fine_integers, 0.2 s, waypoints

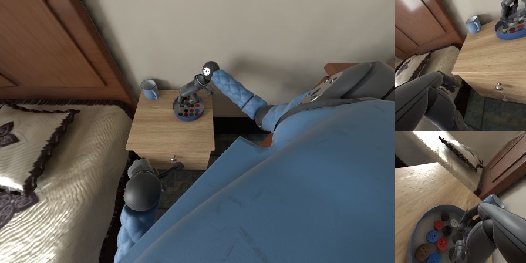R 562 -362 34, 2 -2 -100, 71 71 0, 6, tips 17 29 108, 25 59 109, 6 44 69, -13 41 61. L 366 -13 96, -10 0 -100, -100 0 10, 96, tips 17 13 122, 29 -106 123, 6 -107 125, -18 -107 121. Camera 180 -48 605, 35 -35 -87, -70 -71 0
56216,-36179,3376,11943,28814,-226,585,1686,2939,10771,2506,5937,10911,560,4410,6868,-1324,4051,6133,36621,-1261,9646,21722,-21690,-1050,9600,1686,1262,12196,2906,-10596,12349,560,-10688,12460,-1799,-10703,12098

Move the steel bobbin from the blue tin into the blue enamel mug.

57117,-35843,6716,11748,28317,-551,0,1784,3632,10469,2407,5284,10601,560,4408,6656,-1320,4052,6024,36618,-1256,9641,21721,-21689,-1049,9600,1686,1262,12196,2906,-10596,12350,560,-10687,12460,-1799,-10704,12098
